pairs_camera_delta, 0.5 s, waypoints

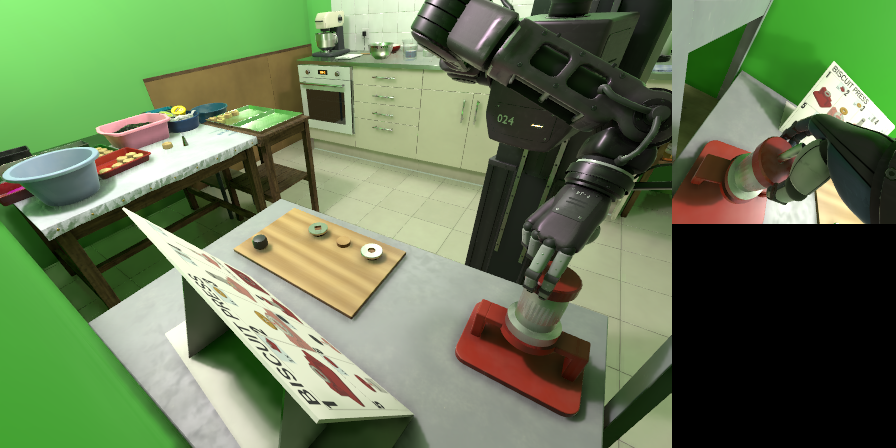R 285 69 408, 7 81 58, -82 38 -43, 52, tips 6 8 104, 21 72 106, 6 72 105, -8 36 47, -18 35 43. Base. Camera 1327, -7 -81 -58

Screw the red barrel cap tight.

position x=+1 y=+0 z=-1 rotation rx=+0.1 ry=+0.7 rz=+0.3 grip=+9 thumb thumb_x=+0 thumb_y=-6 thumb_z=+0 index index_x=+0 index_y=+6 index_z=+0 middle middle_x=+0 middle_y=+6 middle_z=+0 ring ring_x=+0 ring_y=+0 ring_z=+0 little little_x=+0 little_y=+0 little_z=+0 | base forward=+0 left=+0 turn_left=+0.0
